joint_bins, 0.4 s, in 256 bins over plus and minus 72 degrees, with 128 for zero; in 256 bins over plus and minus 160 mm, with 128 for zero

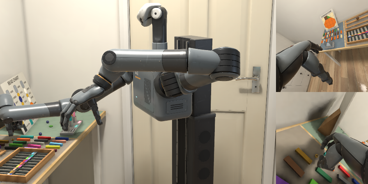R joints 54 14 0 39 -23 -107 109, 654 -397 32, -1 -6 -100, -38 -92 6, 10, tips 17 28 108, 26 64 109, 6 44 75, -13 40 66. L joints 77 118 -64 128 -87 56 -143, 464 274 261, 6 -1 -100, -100 0 -6, 96, tips 17 13 122, 29 -106 123, 6 -107 125, -18 -107 121. Torso joints 593. Base. Camera 723 1416 639, -36 -90 -23, -93 38 -2

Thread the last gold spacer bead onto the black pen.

128 127 127 122 129 133 131 26 128 128 128 128 128 128 128 128 128 128 128 128 128 128 128 128 128 128 128 255 128 128 128 128 128 128 128 128 128 128 128 128 128 128 128 128
